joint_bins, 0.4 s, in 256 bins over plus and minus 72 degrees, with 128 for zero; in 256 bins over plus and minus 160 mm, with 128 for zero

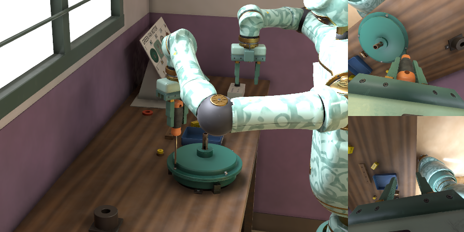R joints 117 75 -91 132 -119 120 -83, 380 -310 192, 0 0 -100, -99 -17 0, 52. L joints 99 26 -70 93 140 -140 -103, 532 117 201, 2 2 -100, 68 74 2, 32. Torso joints 233. Base. Camera 243 1558 801, 19 -91 -37, -98 -21 1

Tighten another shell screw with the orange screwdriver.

128 128 128 128 128 128 128 121 144 131 109 128 127 151 191 52 128 128 128 128
